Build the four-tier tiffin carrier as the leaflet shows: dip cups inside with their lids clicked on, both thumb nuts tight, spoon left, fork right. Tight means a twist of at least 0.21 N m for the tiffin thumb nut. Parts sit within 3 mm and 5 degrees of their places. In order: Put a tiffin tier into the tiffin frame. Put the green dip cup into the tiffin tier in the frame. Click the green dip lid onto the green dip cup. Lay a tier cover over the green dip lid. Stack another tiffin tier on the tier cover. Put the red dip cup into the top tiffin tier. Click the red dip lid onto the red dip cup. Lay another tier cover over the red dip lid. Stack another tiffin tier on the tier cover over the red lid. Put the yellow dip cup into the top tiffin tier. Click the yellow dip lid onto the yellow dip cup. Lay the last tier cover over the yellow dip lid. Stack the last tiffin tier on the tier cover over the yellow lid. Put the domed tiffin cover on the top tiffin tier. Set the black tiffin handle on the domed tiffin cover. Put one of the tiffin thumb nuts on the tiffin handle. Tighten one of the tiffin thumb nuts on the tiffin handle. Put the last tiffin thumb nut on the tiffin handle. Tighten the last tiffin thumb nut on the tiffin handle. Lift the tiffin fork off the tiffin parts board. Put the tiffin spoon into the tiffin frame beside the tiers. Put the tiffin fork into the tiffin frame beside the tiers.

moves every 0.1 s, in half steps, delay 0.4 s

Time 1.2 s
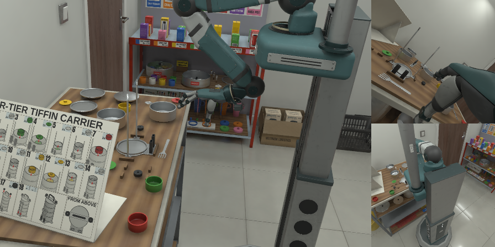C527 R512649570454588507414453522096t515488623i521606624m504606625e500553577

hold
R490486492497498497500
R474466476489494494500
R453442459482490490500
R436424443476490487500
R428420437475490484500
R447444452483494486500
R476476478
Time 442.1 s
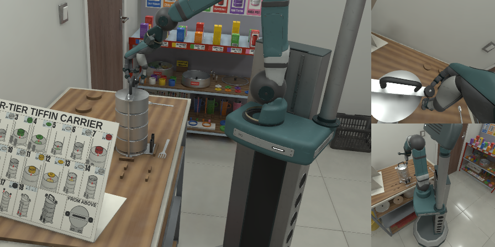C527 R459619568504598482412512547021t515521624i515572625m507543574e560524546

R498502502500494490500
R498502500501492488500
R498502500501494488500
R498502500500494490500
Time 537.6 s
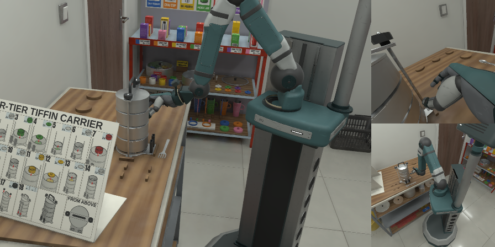C527 R463656574436556447441509581020t515523624i515571626m506543575e538542578

hold
hold
hold
hold
hold
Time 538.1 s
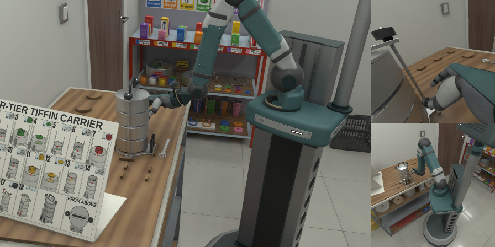C527 R462657573436556447441509580020t515523624i515571626m506543575e537542578

hold
R499500494
R498500489500498500500
R498500489500498500500
R500500492500498500500
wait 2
Rt501497501
hold
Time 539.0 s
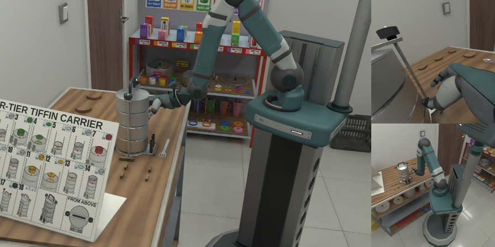C527 R462657572437556446440509579019t515523624i515571626m506543575e537542577

Rt501496501
Rt501495501
hold
Rt501494501
hold
Rt502493501
hold
R498500498
R499500496t502492501
R499500496
R498500498500500500500
Rt503491501
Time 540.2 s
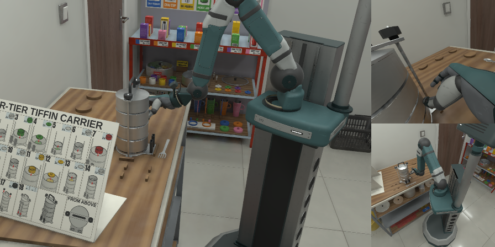C527 R462656571437556446439509579018t515525624i515571626m506543575e537542577

hold
Rt503491500
Rt503490500
hold
hold
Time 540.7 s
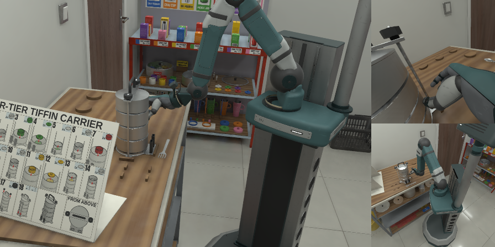C527 R462656571437556445439509579018t514524624i515571626m506543575e537542577

Rt504491502
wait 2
R499500496t504492501
R500500492500498500500
hold
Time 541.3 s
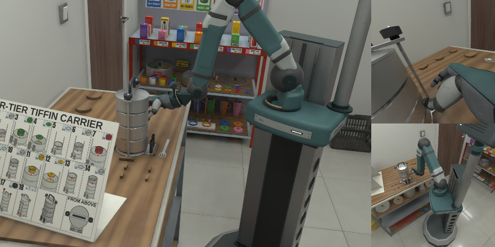C527 R462656571437556445439509579020t514522624i515571626m506543575e537542576

hold
R498502498
Rt505490502
hold
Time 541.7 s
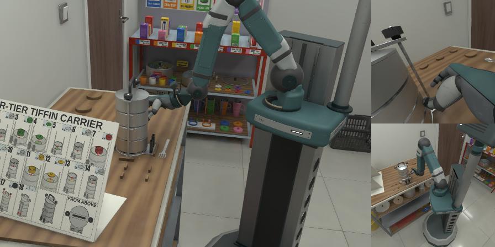C527 R463656570438556445439509578019t514523624i515571626m506543575e537542576

hold
Rt505489501
Rt505488501
hold
hold
Rt505487501
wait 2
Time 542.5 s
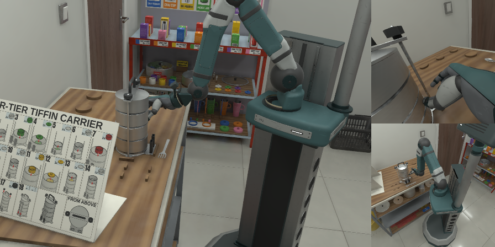C527 R463656570438556445438509578019t515524624i515571626m506543575e537542576

R504498509500504500500t506486501i500501500
R512494521500506500500t506485501
R522486533500508500500
R527474538500510500500t501495500
R522456531503506497500t496508500
R512438521508500493500t495511499
R503414513513496488500t496510499
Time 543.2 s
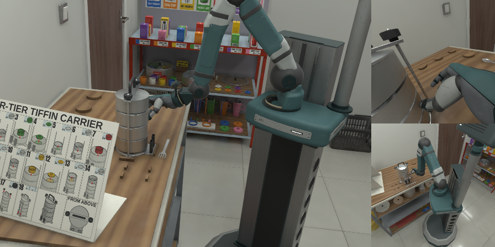C527 R464656572437556446440509580031t519512625i515572626m506543575e538541577

R498398508516492483500
R496388501517488479500
R493388494517484477500
R490388488518482475500
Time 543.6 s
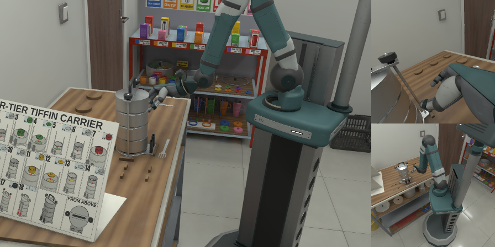C527 R468646578437560450443508581025t516518625i515572626m506543575e549534578

R488392481518478475500
R485398472516476475500
R483408464513474476500
R483422453513472476500
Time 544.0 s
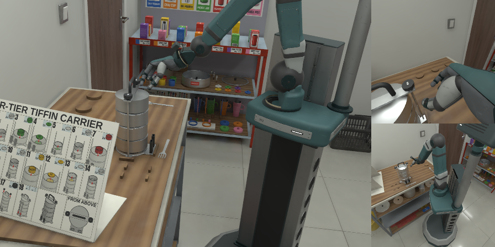C527 R467623578451573453436507577022t515521624i515572626m506543575e575525576

R482438441512470480500
R479460426512468484500
R478482411511468488500
R480512404510466494500
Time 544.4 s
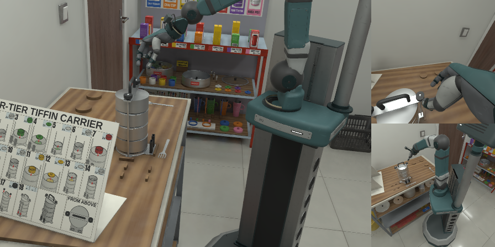C527 R465603572472585455426511566022t515521624i515572626m506543575e585524574

R481534400508466502500
R483548406507468508500
R487554417508472512500
R490554430507474516500
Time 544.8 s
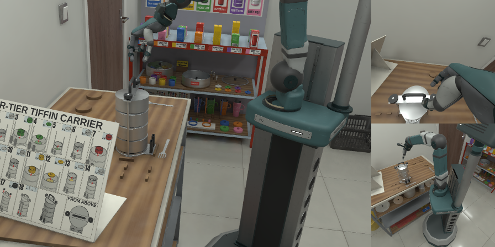C527 R462597558492591459414514549022t515521624i515572626m506543575e580525574

R492548443505478515500
R495542464504486511500
R498536481501492506500
R501534494
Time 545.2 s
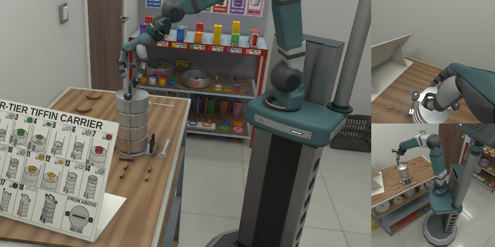C527 R459608539495593464404506527022t515521624i515572626m506543575e571526570

R500532498500500502500
R500522498
hold
hold
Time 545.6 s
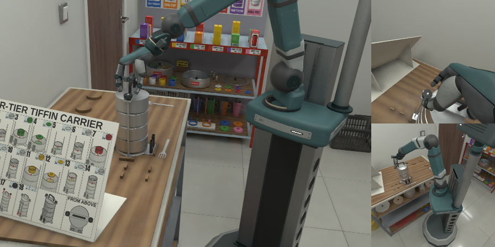C527 R458615534493594465402500520022t515521624i515572626m506543575e568527569

hold
hold
hold
hold
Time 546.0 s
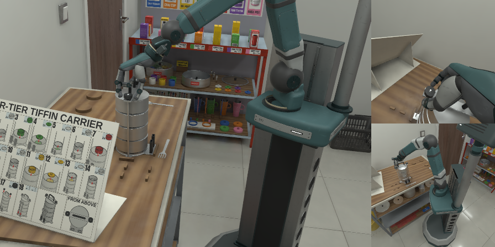C527 R458618534493593465402500520022t515521624i515572626m506543575e566528568

R500500502t500504500i500494500
R497500503
R497500503500500498500i500493500
Rt500504500i500493500
Rt500504500i500493500
R500500500504496501500t500504500
R499500496521474498500i501494498
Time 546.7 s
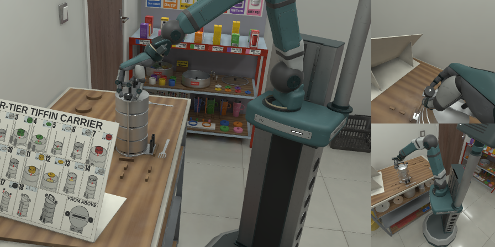C527 R458618534493593465402500520017t515524624i515567626m506543574e565528568

R498498491542450497500t500510498i502487496m500500498
R499498487553432501500t501514496i503483494m500500497
R503498486556424508500t500508498i502489497
R507500487555420518500t499508498m500500497
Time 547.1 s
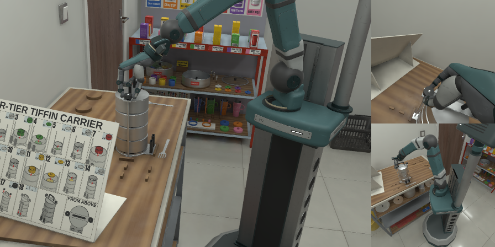C527 R457618535493594466402500519013t515526625i515564627m506543574e565528568

R508502490556418524500t499508498i502488497m500500497
R512502490554422534500t499510497i502486495m500500497
R514504493550426542500t499512497i502483495m500500497
R515506495545436548500t500514496i503481493m500500497
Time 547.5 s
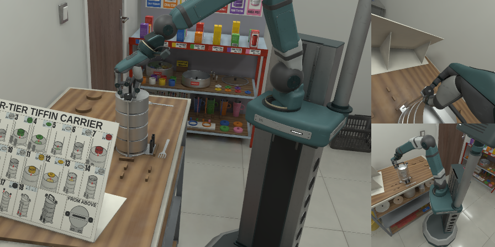C527 R457618534498600503405499469011t516527624i516563626m507543572e562529566

R515506497539448549500t499511497i502485495
R511504498523470534500t500504499i501495499m500500501
R506502499509488514500t500499500i500501500
Rt500496500i500503500
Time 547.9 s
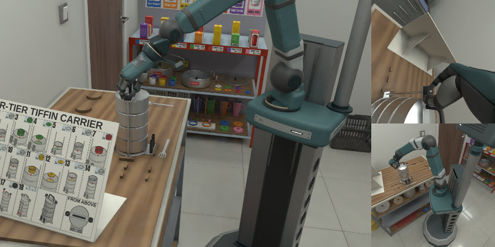C527 R458618533469591528431499427011t516528624i515563626m507544569e566528566

R502498500500500500500t500495500i500505500
Rt500494500i500507499m500500502
Rt500499500
Ri500502499m500500502
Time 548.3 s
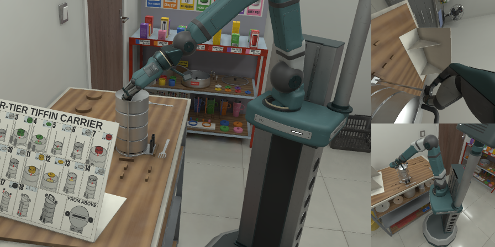C527 R458618533441574532451499413012t516527624i515564626m507544568e569527567

R498500500497504495500m500500504
R494498501484520478500t499501500
R489496502470540459500i500499500
R489494506460556450500
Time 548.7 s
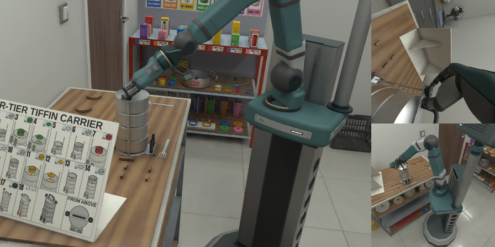C527 R459618533441574532451500413020t516522624i515572625m507544570e569527567

R489496506453566453500
R490496508449576462500
R492498510445580470500
R496498511443582478500
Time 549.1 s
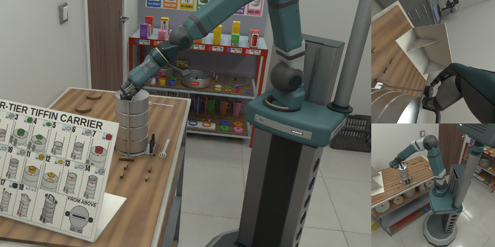C527 R458618533458585531440498420019t515523624i515571625m507544574e567527566

R499500512444580486500t500504500i500496500
R501500513446574496500
R504502511449564501500t500504500i500496500
R503500507467540503500t500504500i500496500
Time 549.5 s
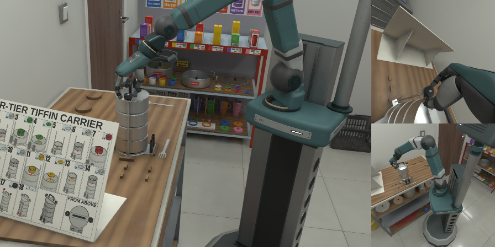C527 R457618534498600503405499468019t515524624i515571625m507544574e562529566

Rt501499500i500496500
Rt501505499i500495499
R498500502504496499500t502512497i501489497m500500497
R498500498523474499500t502518495i502485495
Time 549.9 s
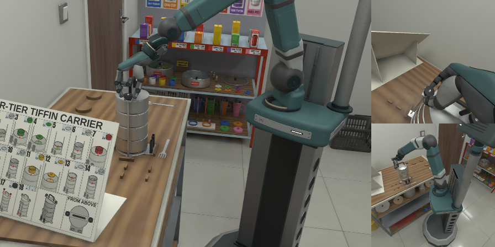C527 R458618534494594467402500518014t515527624i516567625m507544574e565528568

R497498493541450499500i502485495m500500497
R496498489553432501500t502518495i503483495m500500497
R501498488556424508500m500500497
R503500488556418516500t500519494i503483494m500500497
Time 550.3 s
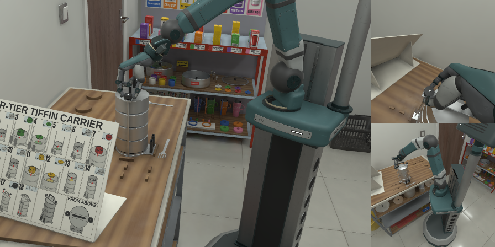C527 R458618534493594466402500519012t514527624i515565625m507544573e565528568

R506502489556418524500t498513496i501488496m500500497
R510502490554422534500t498508498i501493498m500500497
R512504490550428542500i501492498m500500497
R511506494545436548500t498508498i501491498m500500497
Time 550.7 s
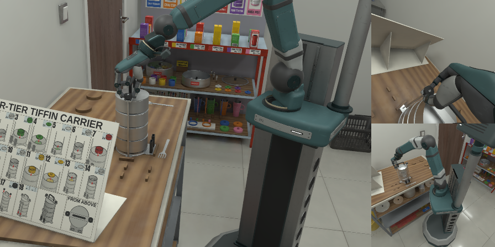C527 R457618534499600498403499476010t517529624i516565625m507544569e562529567

R511506496539448549500t499505499i501493499
R509504498523470534500t500502500i500498500m500500501
R504502499510488512500t501499500i501501500
Rt500497500i500503500
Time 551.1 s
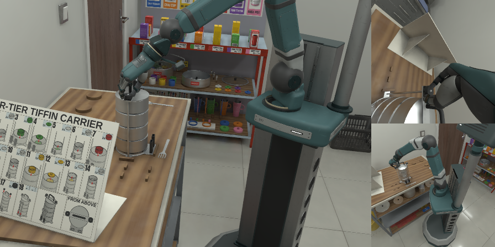C527 R458618533469591528431499428011t516529624i516566625m507544565e566528566

R500500500500500500500t500497500i500503500
Rt500498500
Rt500498500m500500503
Rt500498500m500500506
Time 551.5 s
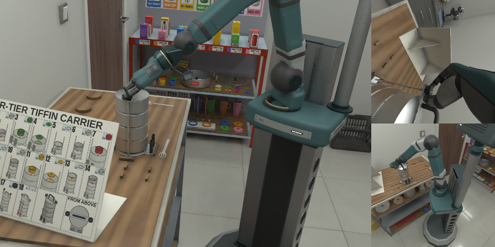C527 R458618533441574532451500413012t516528624i515567626m507544565e569527567

Rm499500506
Ri500501500m499500505
R498498500497504495500
R494496501484520478500m500500502
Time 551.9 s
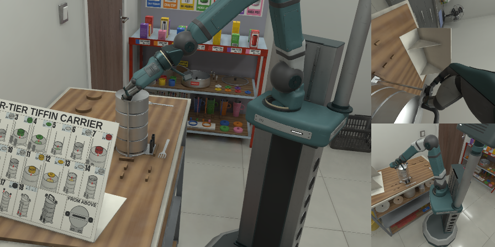C527 R458618533441574532451499413016t516526624i515569626m507544566e569527567

R489496502470538459500
R489494504460556450500m500500501
R489496506453566453500m500500501
R490496508449576462500
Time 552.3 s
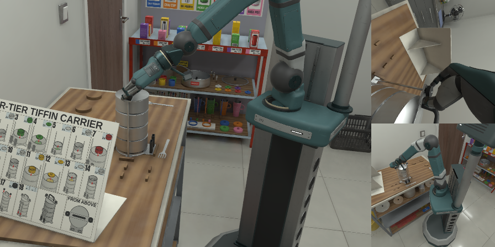C527 R458618533442575532450499413018t516524624i515571626m506543573e569527567

R492498509445580470500
R496498511443582478500
R499500512444580486500t500504500i500494499
R501500513446574495500
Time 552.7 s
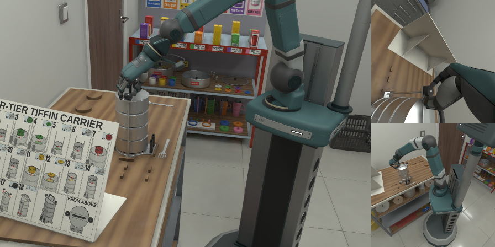C527 R458618533480595523423499437018t516524624i515571626m506543574e564528566

R504502511449564501500i500494500
R503502507467540503500t500499500i500501500
Rt501507499i501494499m500500499
Rt502514496i502487496m500500497
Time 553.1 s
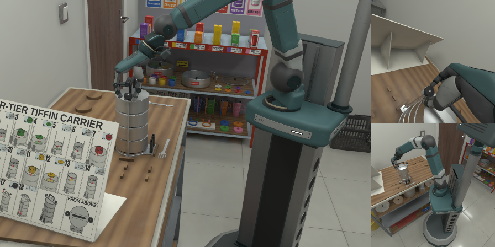C527 R458618534501599488401500490017t516525624i515570626m506543574e563529567

R498500502504496501500t502519494i503482494
R497498497523474499500t501516496i501486496m500500497
R495496493541450499500t501513497i501488497m500500497
R496496489553432501500t501515496i501486496m500500497
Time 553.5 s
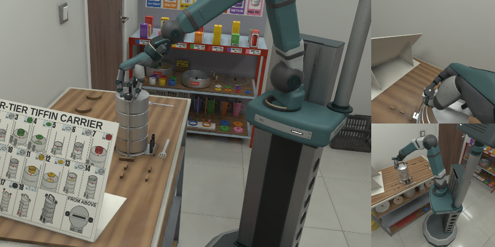C527 R458618534493594465402500520014t515526624i516567625m506543574e566528568

R501498488556424508500t501518495i503485495m500500497
R503500488556418516500t501520494i503483494m500500497
R506500489556418524500t500519494m500500497
R510502490554422534500m500500497
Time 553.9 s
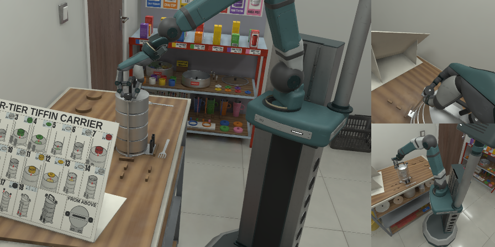C527 R458618534500599483400499497011t516527624i515564625m506543570e563529567

R512504490550426542500t500516495i502486495m500500497
R514506493545436548500t500509498i501491498
R513506495539448549500t500507498i501492498m500501499
R511504496523470534500t500503500i500497500m500500501
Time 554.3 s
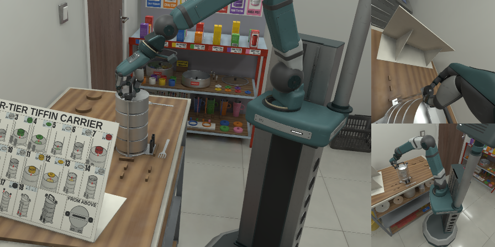C527 R458618534485597520418499443011t516528624i516564625m506544566e564528566

R505502497510488512500t500499500i501500500
R502500498t501497500i501502500
R502500500500500500500t501497500i501503500
hold
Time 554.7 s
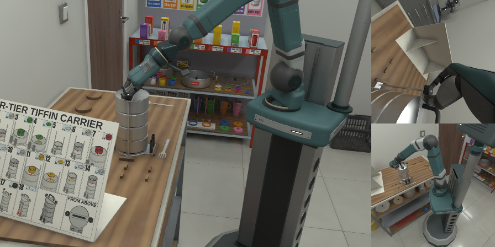C527 R458618533448579532447499415011t515529624i515565625m506544564e569527567

hold
Rt500499500m500500503
R498498500497504495500t500499500i499500500m500500506
R494496501481524473500i499501500m500500506
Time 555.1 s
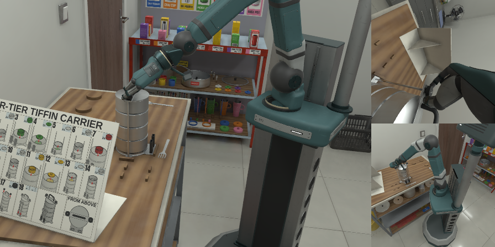C527 R458618533441574532451500413015t515526624i516568626m506544565e569527567

R487494501463546453500t500499500m500500506
R485494505454564447500m500500502
R489496506454566455500m500500502
R495498503471546473500m500500502
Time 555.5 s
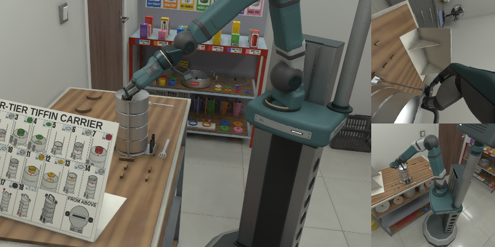C527 R458618533442575532451499413017t515525624i516569626m506543567e569527567

R500498502
hold
R500500502500500500500
hold
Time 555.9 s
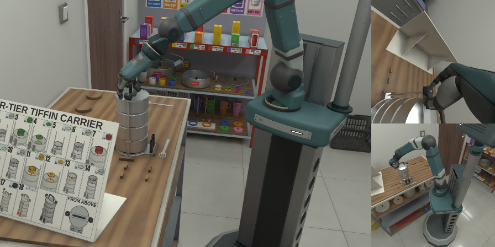C527 R458618533486597520418499443018t515524624i515570626m507543572e563529566

hold
hold
R500482500t500497500i500502500
R500466500t500494500i500505500
R500454502496504499500t500491500i500508500
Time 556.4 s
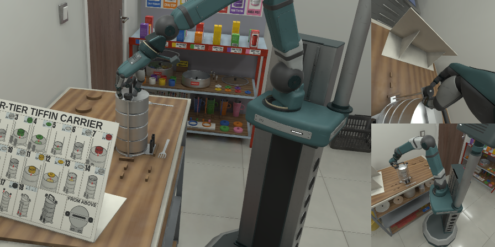C527 R458618534489598518416500446018t515524624i515570626m507543574e563529566

R500454508492510498500i500507500
R502464519486522497500
R502472529480532496500
R504480540477540493500
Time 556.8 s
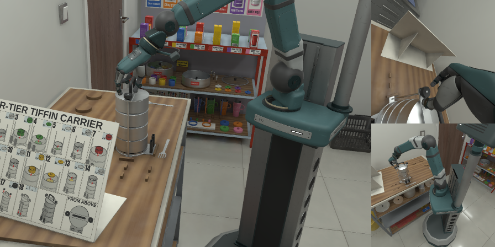C527 R458612534489598517415500447025t515519624i515575626m507543574e565528567

R504484550475544493500
R504486558473550494500
R505486562473550494500
R502488556476542497500
